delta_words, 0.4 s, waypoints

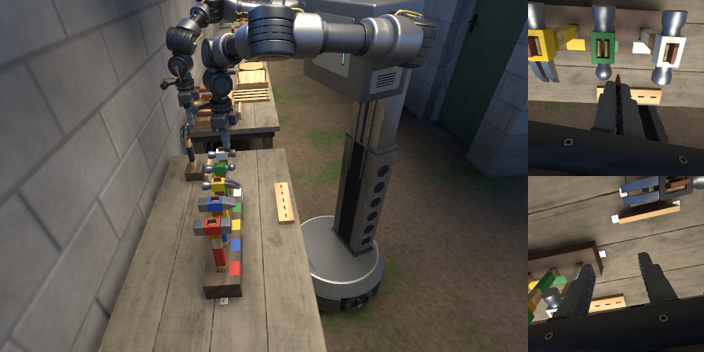R -309 476 1043, 0 100 0, -6 0 100, 50. L -150 477 832, 0 100 0, 13 0 99, 4. Base. Camera 818, -3 59 80, 100 5 0

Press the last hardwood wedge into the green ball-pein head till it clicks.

R down 1 tipaway 0 L left 29 down 20 near 20 ccw 10 close 4
